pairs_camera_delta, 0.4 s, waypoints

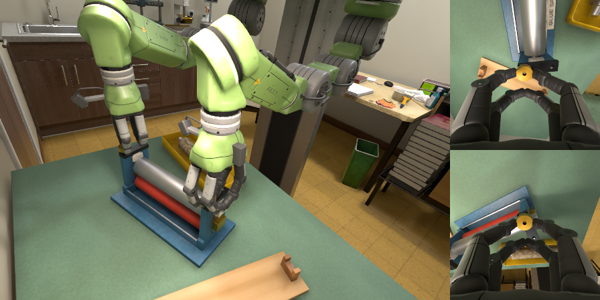R -218 -16 563, -5 81 58, -53 -51 68, 21, tips 18 -18 146, 18 18 146, -18 5 141, -18 -5 141. L -16 93 439, -6 86 51, 67 -35 66, 20, tips 18 17 146, 18 -20 146, -18 -5 141, -18 5 141. Base. Camera 1336, 11 -83 -54

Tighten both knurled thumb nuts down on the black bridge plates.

R: position x=+1 y=+8 z=-13 rotation rx=-5.6 ry=+42.6 rz=+28.4 grip=-15 thumb thumb_x=+1 thumb_y=+21 thumb_z=-9 index index_x=+0 index_y=-28 index_z=-13 middle middle_x=+0 middle_y=-12 middle_z=-6 ring ring_x=+0 ring_y=+13 ring_z=-6 | L: position x=-14 y=+1 z=-6 rotation rx=-5.6 ry=+42.4 rz=+28.3 grip=-15 thumb thumb_x=+0 thumb_y=-20 thumb_z=-9 index index_x=+0 index_y=+33 index_z=-16 middle middle_x=+0 middle_y=+17 middle_z=-9 ring ring_x=+0 ring_y=-17 ring_z=-9 | base forward=+0 left=+0 turn_left=+0.0
